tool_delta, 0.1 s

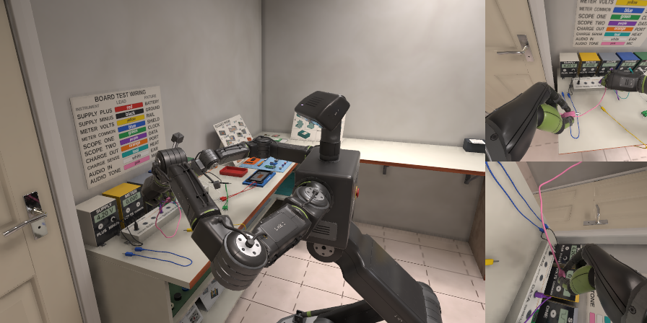R -304 515 1109, -57 73 37, -60 -7 -80, 1, tips 15 35 124, 16 58 126, 7 45 65, -10 41 58, -22 41 52. L -236 395 845, 22 81 55, 97 -11 -21, 2, tips 14 -34 125, 16 -56 125, 7 -45 63, -10 -42 57, -22 -42 51. Base. Camera 665, -1 32 95, 100 2 0

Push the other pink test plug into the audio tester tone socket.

R465486503495502496499t500508498i501492498m500500500r500500500l500500500 L526490475500491517498t501491498i501508497m500500500r500500500l500500500 B500500500
